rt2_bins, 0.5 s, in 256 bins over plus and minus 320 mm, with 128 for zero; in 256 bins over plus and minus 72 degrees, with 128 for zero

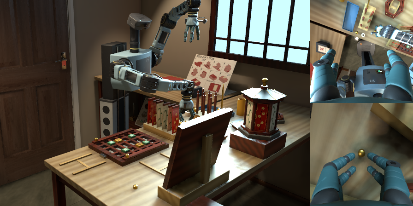R 443 -52 26, 0 0 -100, 98 19 0, 26, tips 19 -21 131, 19 21 131, -19 22 131, -19 -21 131. L 396 115 503, 0 0 -100, 0 -100 0, 112, tips 19 66 131, 19 -66 131, -19 -66 131, -19 66 131. Base. Camera 1138 -1913 765, -42 86 -30, 90 44 2

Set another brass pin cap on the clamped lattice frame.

0 128 128 126 128 128 128 223 128 130 128 128 125 128 128 125 128 128 131 128 128 128 128 128 128 128 0 128 128 128 128 128 128 128 128 128 128 128 128 128 128 128
